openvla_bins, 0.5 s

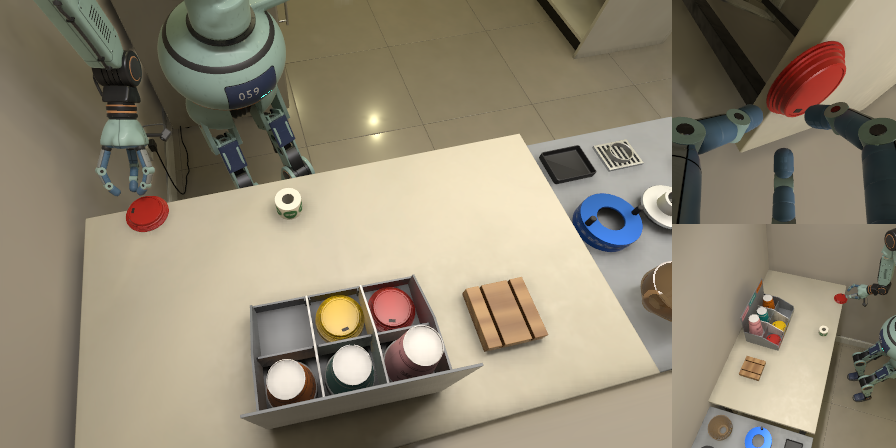R -458 -80 937, -1 97 24, 21 24 -95, 40, tips 0 -28 146, 24 14 146, -24 14 147. Base. Camera 823, 0 -48 -88

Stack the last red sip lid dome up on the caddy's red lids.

138 123 143 75 150 93 72 128 128 128 128 128 128 128 128 128 128 128 128
